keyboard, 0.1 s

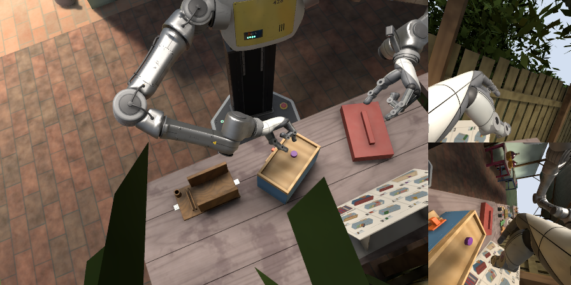R 134 1161 546, 55 70 -45, 66 -5 75, 17, tips 15 27 134, 16 74 135, 7 46 80, -11 44 71. L 347 874 505, -72 43 -54, -41 36 84, 45, tips 12 -8 134, 16 -91 136, 7 -47 80, -11 -43 72. Base. Camera 1405, -10 90 43, 99 11 0

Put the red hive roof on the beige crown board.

R> a9 r21 s4 e2 x1 L> d4 f14 w6 k1 e2 l3 x12 thumb 0 -2 0 index 0 3 0
